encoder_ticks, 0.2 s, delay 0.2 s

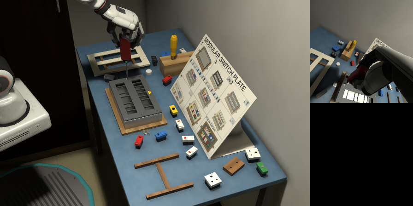R joints 7 -8 122 -30 38 25, 565 -78 249, 0 2 -100, 89 -45 -1, 35, tips 27 36 176, 34 93 178, 9 92 177, -15 61 79, -31 59 72. Torso joints 496. Base. Camera -160 -1231 1155, 45 59 -67, 79 -61 -1
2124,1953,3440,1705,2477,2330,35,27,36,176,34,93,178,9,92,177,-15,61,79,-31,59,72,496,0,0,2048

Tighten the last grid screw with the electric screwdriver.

2121,1956,3452,1693,2464,2356,20,30,78,161,30,70,171,7,72,168,-15,62,79,-30,59,73,496,0,0,2048
